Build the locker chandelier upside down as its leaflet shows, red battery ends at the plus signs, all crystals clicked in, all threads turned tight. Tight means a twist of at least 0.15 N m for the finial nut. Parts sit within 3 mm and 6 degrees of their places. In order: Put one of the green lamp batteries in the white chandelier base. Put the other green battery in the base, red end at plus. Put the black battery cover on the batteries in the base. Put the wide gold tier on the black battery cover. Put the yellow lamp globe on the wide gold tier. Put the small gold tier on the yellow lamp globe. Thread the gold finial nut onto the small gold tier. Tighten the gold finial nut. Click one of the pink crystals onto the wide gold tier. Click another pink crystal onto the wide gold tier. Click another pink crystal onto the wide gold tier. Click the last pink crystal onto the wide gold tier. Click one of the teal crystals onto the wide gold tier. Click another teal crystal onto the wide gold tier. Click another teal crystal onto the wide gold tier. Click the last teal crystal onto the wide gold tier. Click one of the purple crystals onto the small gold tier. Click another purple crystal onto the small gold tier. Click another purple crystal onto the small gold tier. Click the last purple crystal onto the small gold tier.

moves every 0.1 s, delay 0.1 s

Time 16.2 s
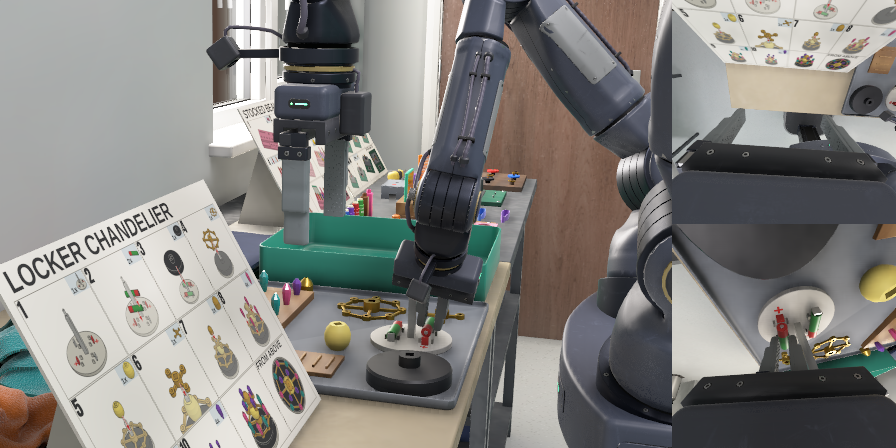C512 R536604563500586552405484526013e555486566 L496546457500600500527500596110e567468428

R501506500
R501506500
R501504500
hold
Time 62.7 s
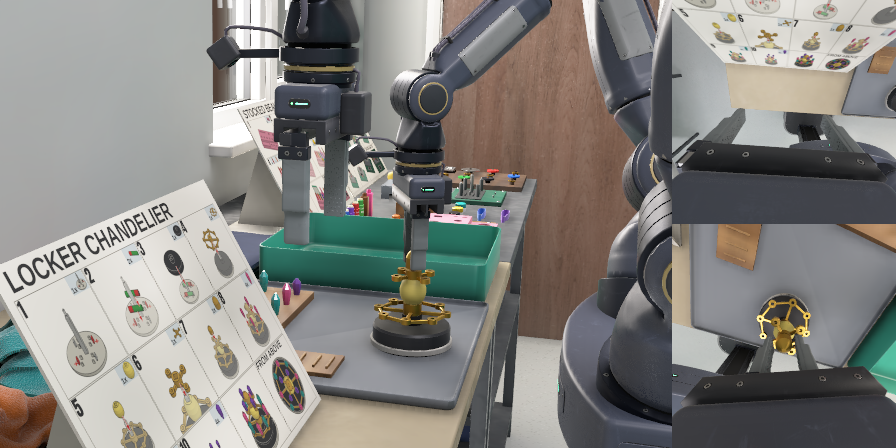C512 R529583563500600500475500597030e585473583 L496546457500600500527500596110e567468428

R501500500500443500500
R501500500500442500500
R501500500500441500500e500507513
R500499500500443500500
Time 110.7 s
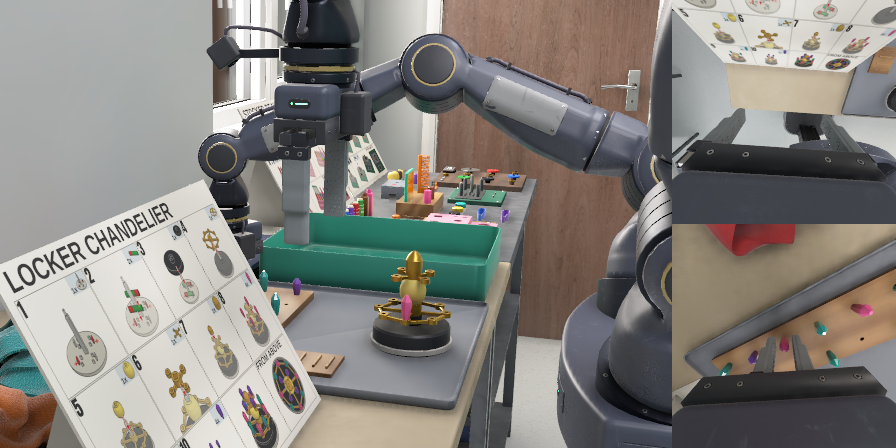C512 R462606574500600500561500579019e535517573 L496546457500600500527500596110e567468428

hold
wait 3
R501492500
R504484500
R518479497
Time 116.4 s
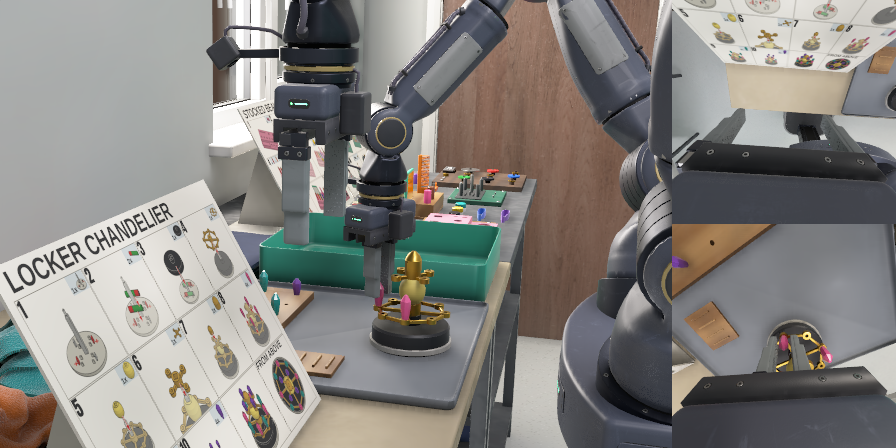C512 R517594567500600500562500579018e570479578 L496546457500600500527500596110e567468428

R486473511500500500505
R474484520
R465498527
R460507532500499500500
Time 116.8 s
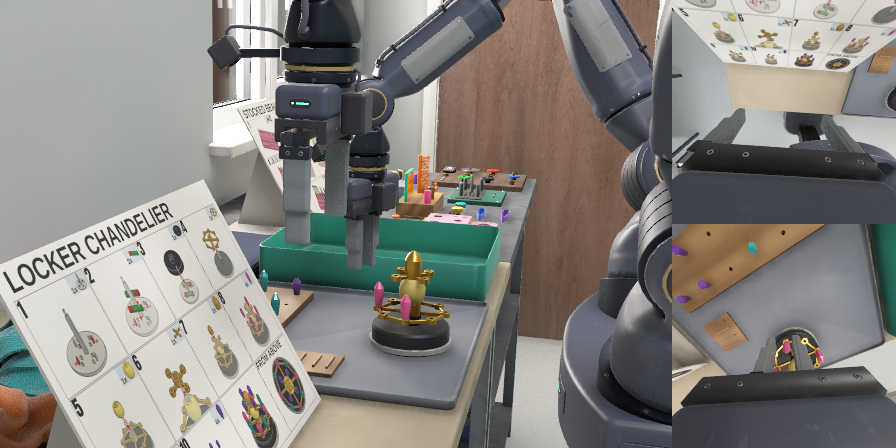C512 R509586572500600500562500579023e572478579 L497546457500600500527500596110e567468428

R460509532
R460509531
R459509531
R459509532
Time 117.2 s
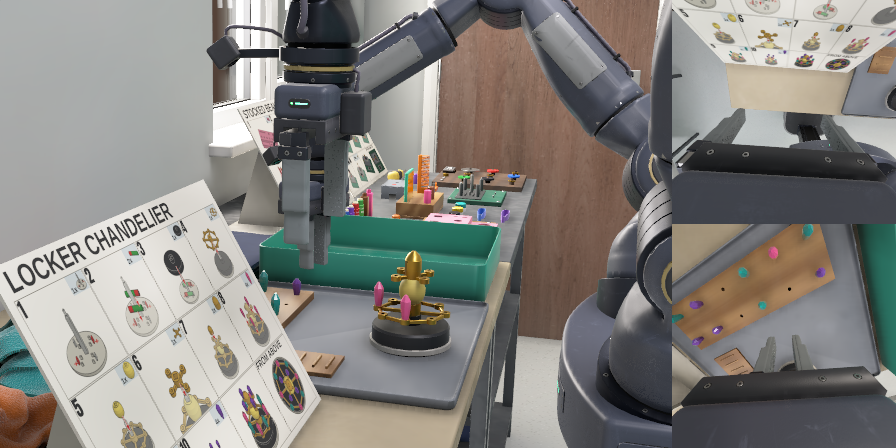C512 R491590585501600500561500579023e560488583 L496546457500600500527500596110e567468428

R460509531
R462509529
R467511526
R479513517
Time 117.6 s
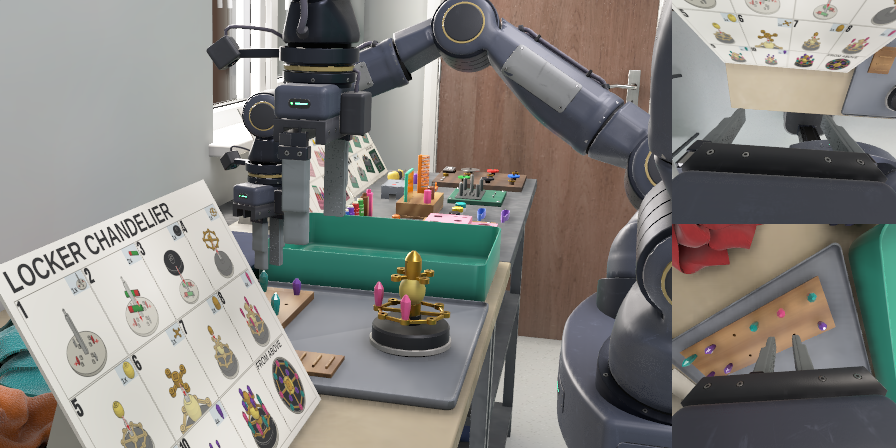C512 R475594597501600499561500579023e547504585 L496546457500600500527500596110e567468428

R491513508
R498508501
hold
hold
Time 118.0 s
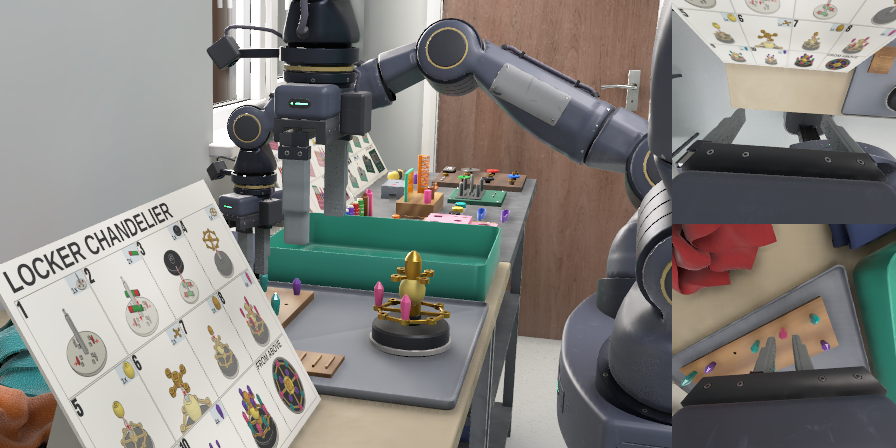C512 R470599600500600500561500579023e543512586 L496546457500600500527500596110e567468428

hold
R501506500
R501512499
R501517499
R501515500
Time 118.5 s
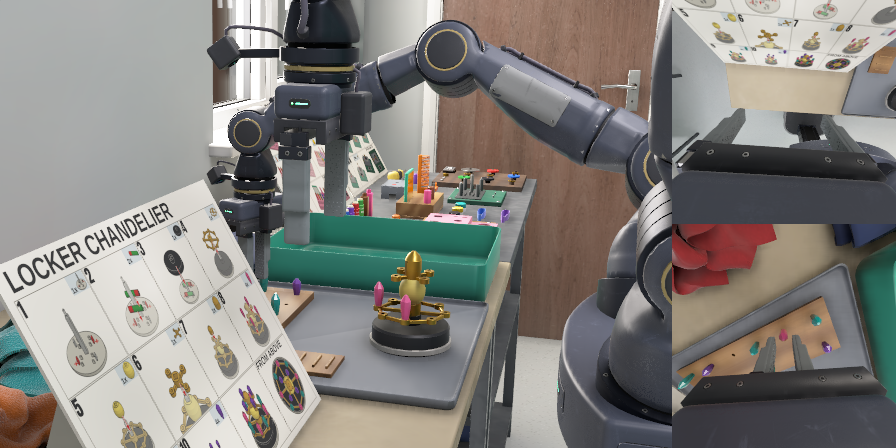C512 R470601600500600500561500579023e542513586 L496546457500600500527500596110e567468428

R501510500
hold
hold
R501499500500500500477
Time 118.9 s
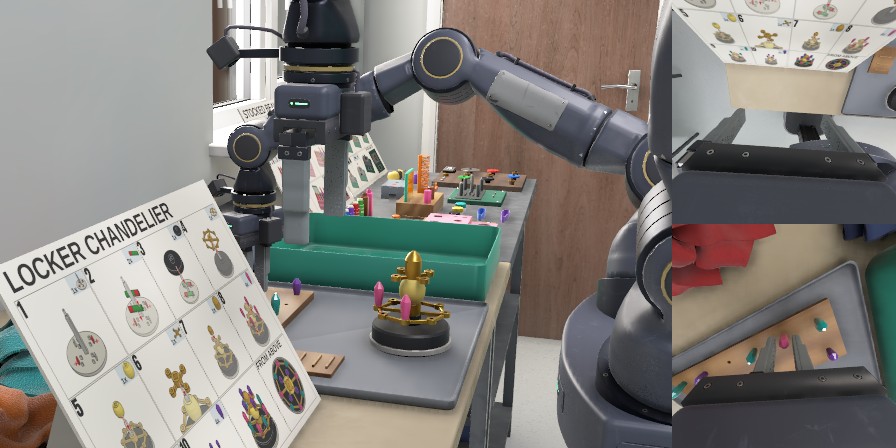C512 R470606600500600500561500579023e541515586 L496546457500600500527500596110e567468428

hold
hold
R501499500
hold
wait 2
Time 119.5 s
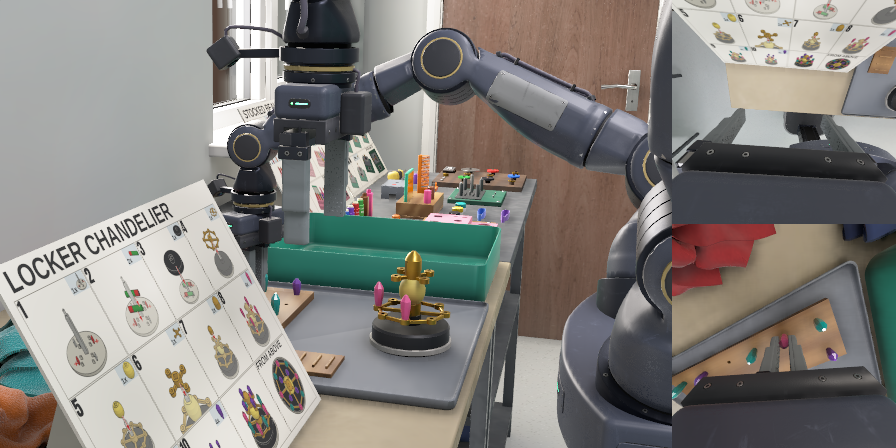C512 R470606600500600500561500579012e541516586 L496546457500600500527500596110e567468428

hold
R501492500
R501483500
R502467499e508486501
R506457496
R519458489
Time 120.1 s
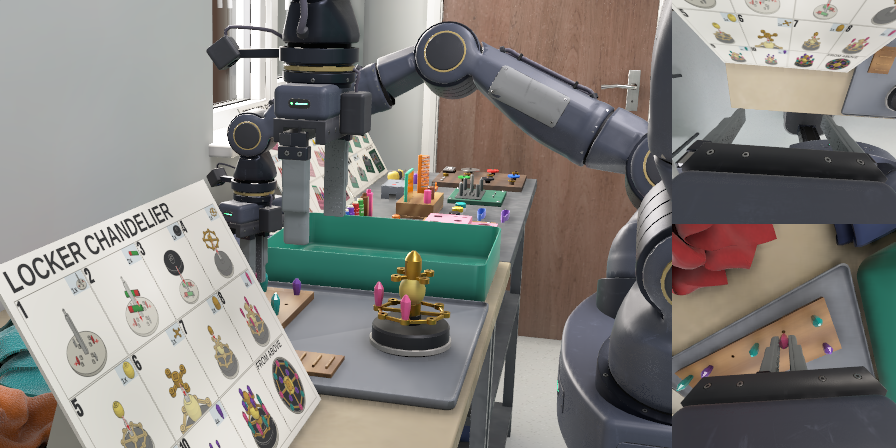C512 R470599600500600500561500579012e543512586 L496546457500600500527500596110e567468428

R532466480
R541475475
R546480473
R547483472
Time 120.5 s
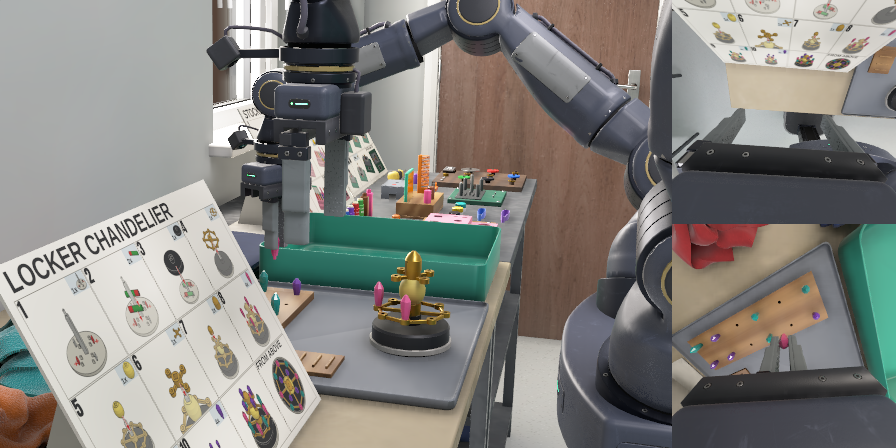C512 R481584593500600500561500579012e554495585 L496546457500600500527500596110e567468428

R547483472
R548484471
R548484472
R547484472
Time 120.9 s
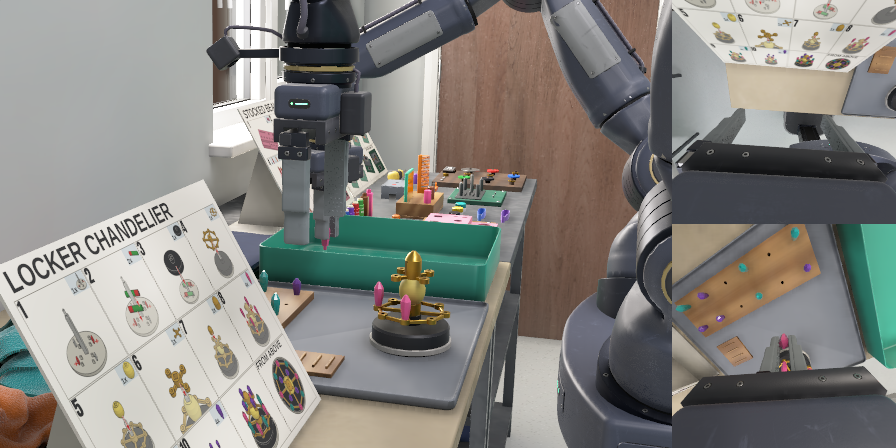C512 R501578582499600500561500579012e570481583 L496546457500600500527500596110e567468428

R546484472
R547484471
R546485472500501499500
R547488472
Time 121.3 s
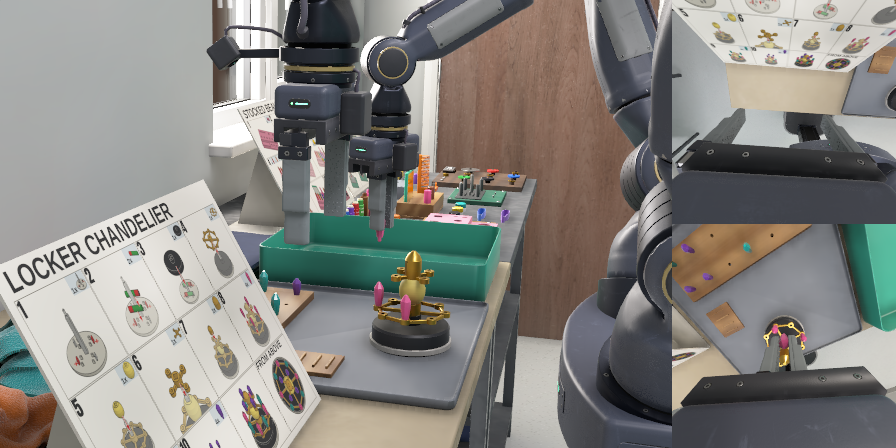C512 R520571571499600500561500579012e587471580 L496546457500600500527500596110e567468428

R546496472
R536516478
R523536486
R512548493
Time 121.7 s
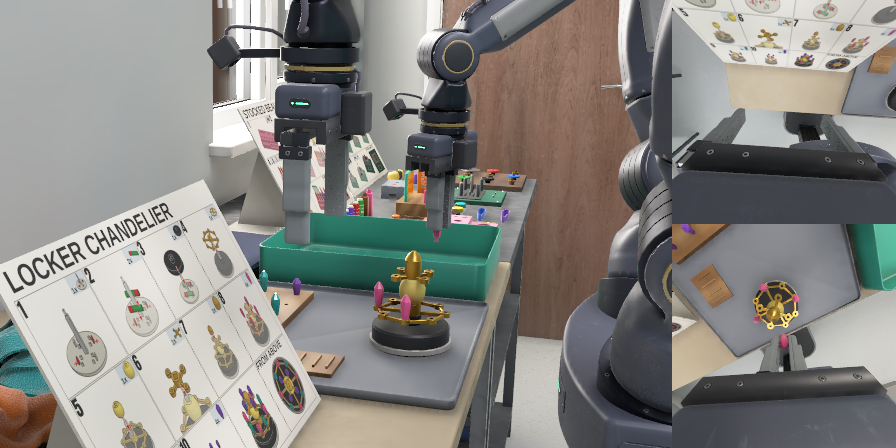C512 R538571561500600501562500579012e601468578 L497546457500600500527500596110e567468428

R505548497
R502537499
R501523500
R501510500
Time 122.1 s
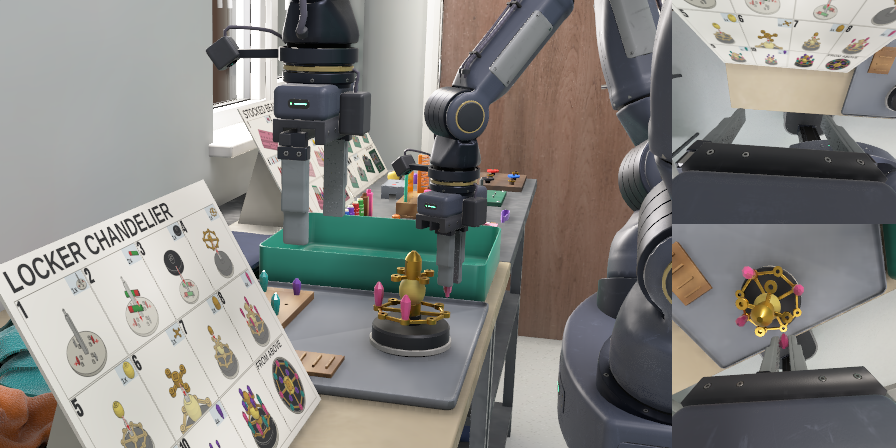C512 R541590560501600500562499579012e587471578 L496546457500600500527500596110e567468428

R501503500500500501500
hold
hold
R500502500
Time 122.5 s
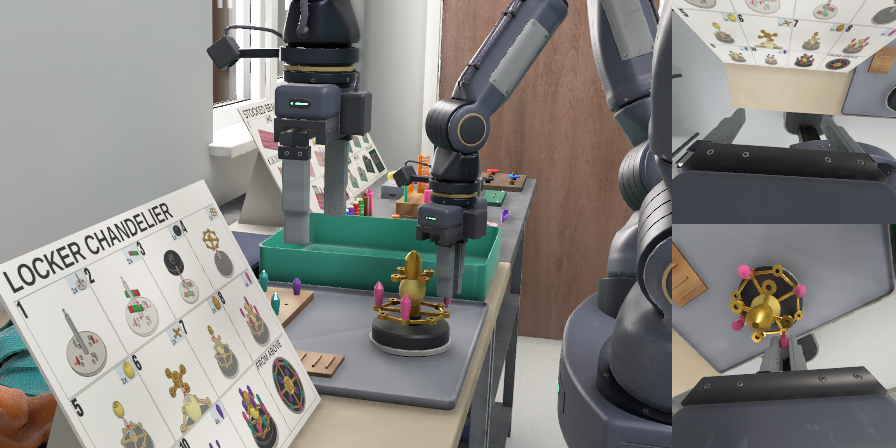C512 R541592560500600500562500579012e585471577 L496546457500600500527500596110e567468428

R500505500
R501506501
R501505500
R501503500
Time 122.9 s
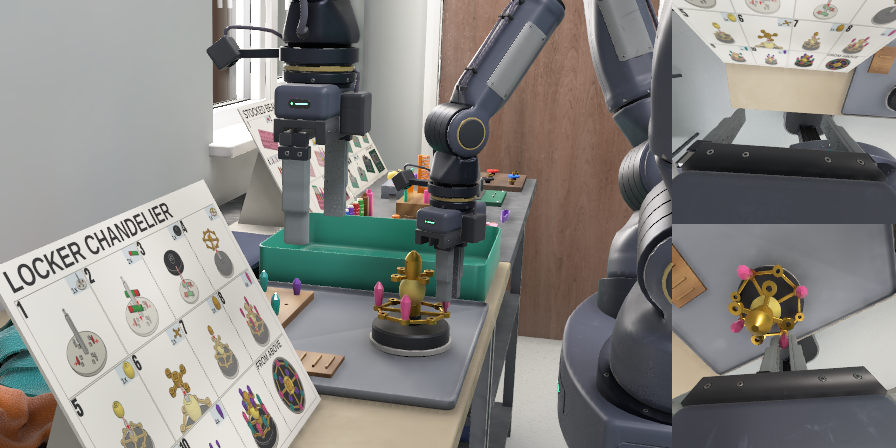C512 R541594560500600500562500579012e583472577 L496546457500600500527500596110e567468428

hold
R501500500
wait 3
R501502500
R501504500
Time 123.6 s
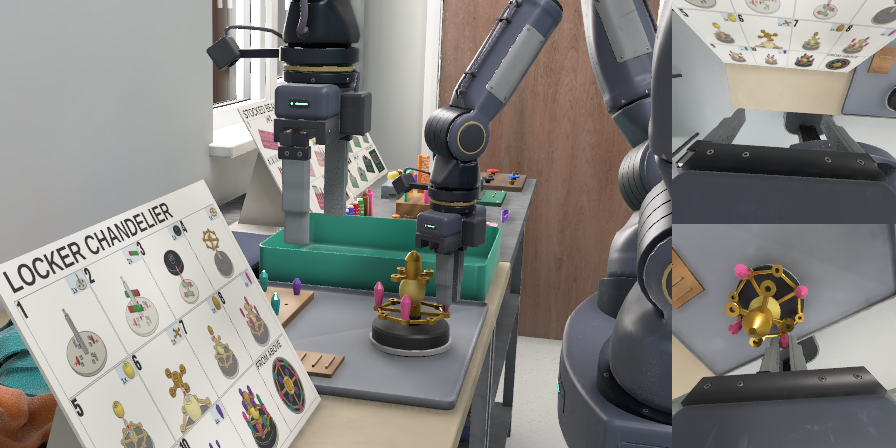C512 R541595560500600500562500579012e582472577 L496546457500600500527500596110e567468428

R501505500
R501507500
hold
hold
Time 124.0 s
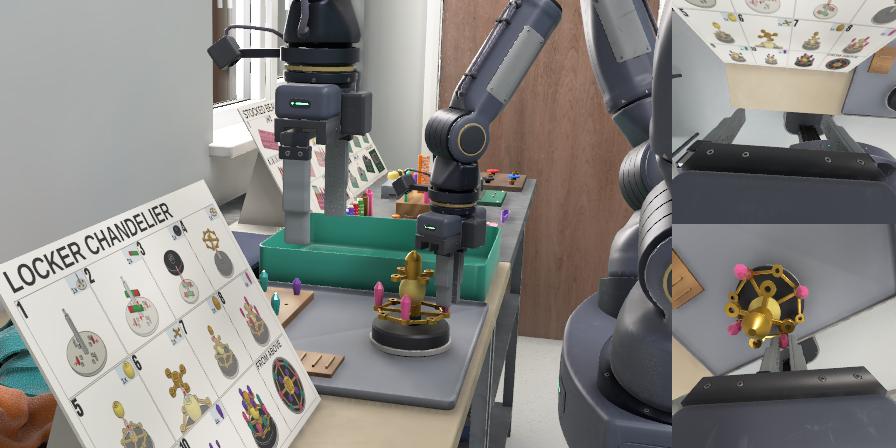C512 R541596560500600500562500579012e582472577 L496546457500600500527500596110e567468428

R501503500
R501500500
R501498500
R501496500
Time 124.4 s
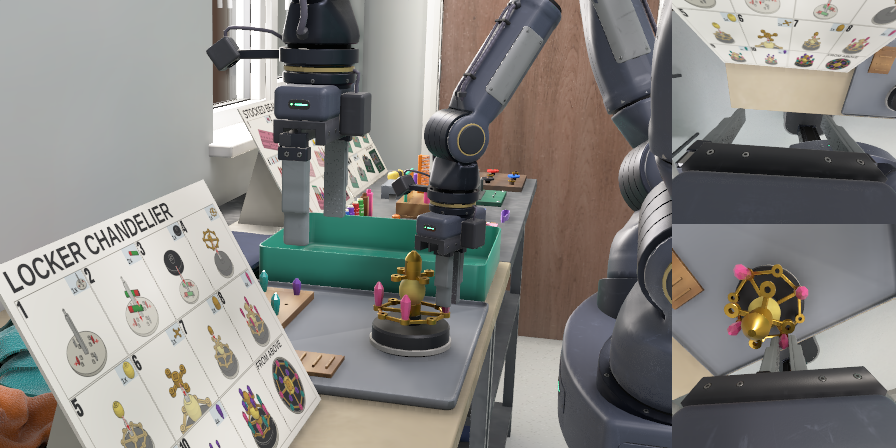C512 R541596560500600500562500579012e582472577 L496546457500600500527500596110e567468428

R501495500
hold
hold
hold
R501500500
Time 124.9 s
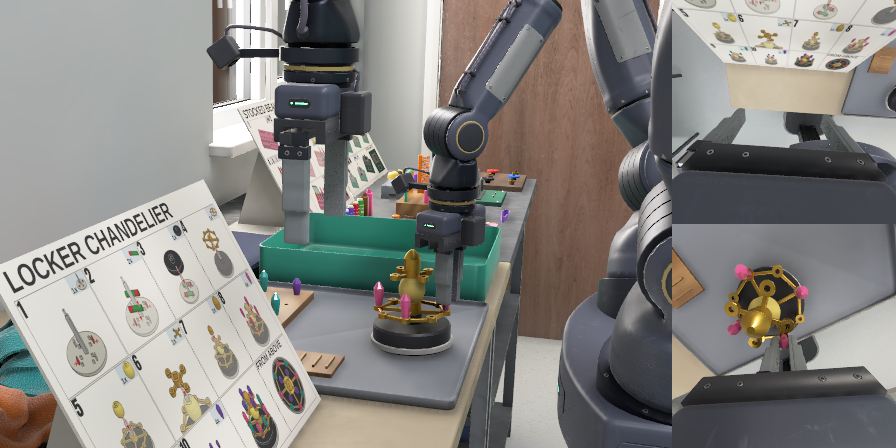C512 R541595560500600500562500579012e582472577 L496546457500600500527500596110e567468428

R501502500500500500510
R501501500500500500506
hold
R500500500
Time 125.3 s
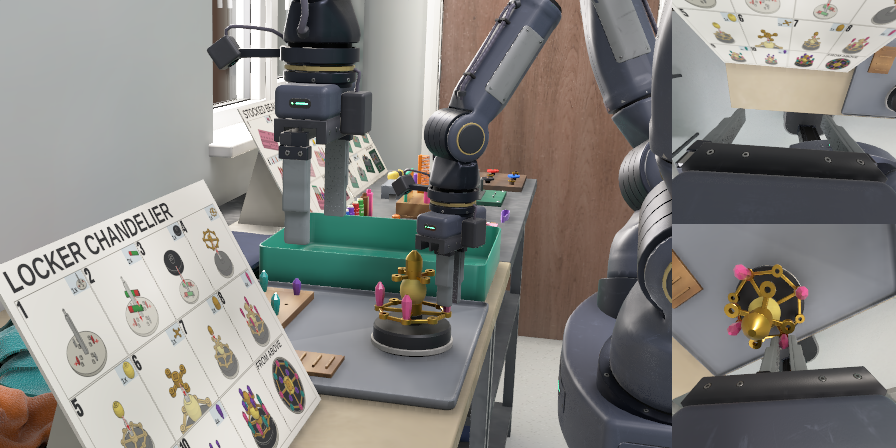C512 R541595560500600500562500579017e582472577 L496546457500600500527500596110e567468428

hold
hold
hold
R501493500
R501484500
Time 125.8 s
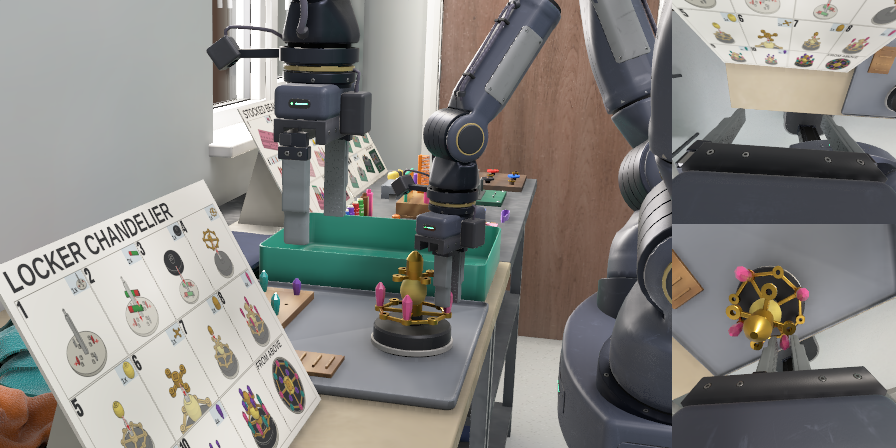C512 R541596560500600500562500579018e582472577 L496546457500600500527500596110e567468428

R501469500
R500458500
R494453503
R485456507
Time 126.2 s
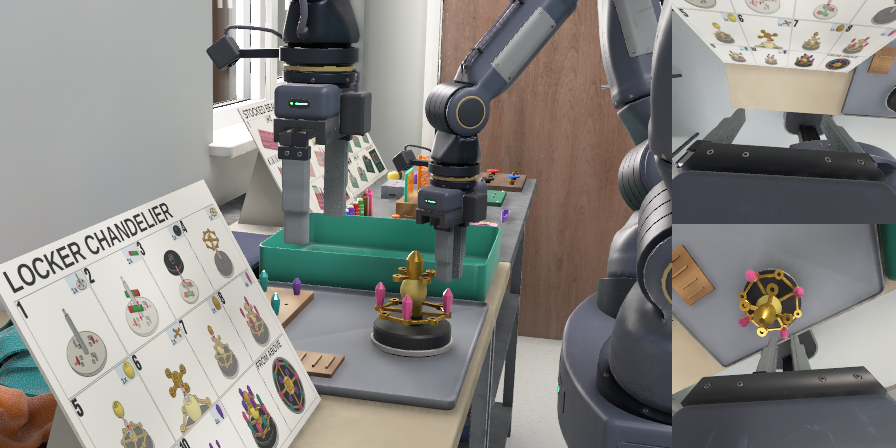C512 R541584560500600500562500579018e592469578 L496546457500600500527500596110e567468428

R470472513500500500500
R458492518500500500505
R453509521
R453516521e455517508
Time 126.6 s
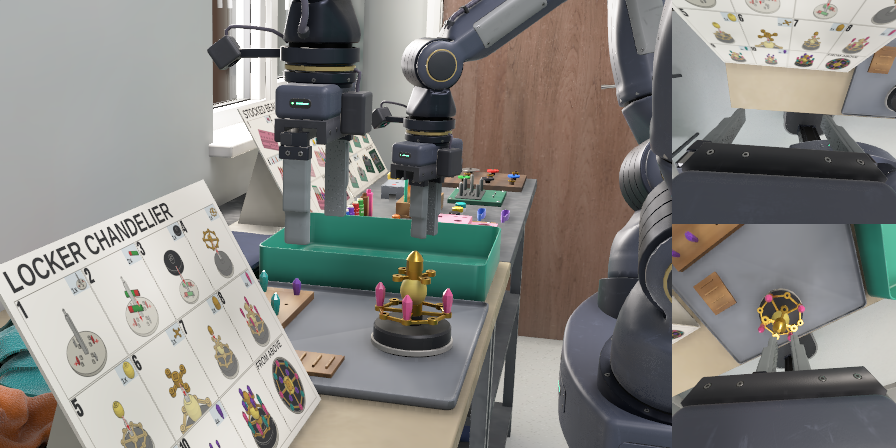C512 R530573564500600500562500579018e592469578 L496546457500600500527500596110e567468428

R454520521
R455521521
R455522520
R453523521500499501500
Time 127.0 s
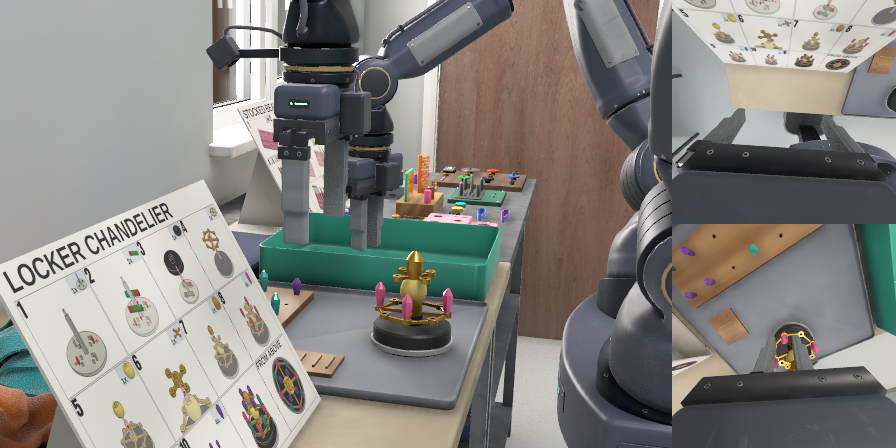C512 R510580572501600500562500579023e574477580 L496546457500600500527500596110e567468428

R454522520
R455522520
R458522519
R462523517
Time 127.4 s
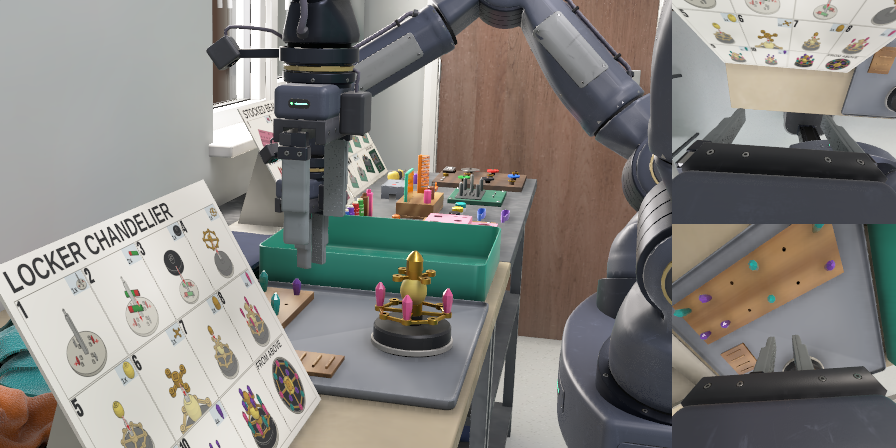C512 R491589579500600500561500579023e558490582 L496546457500600500527500596110e567468428

R475521511
R490516504
R499509501
R501503500
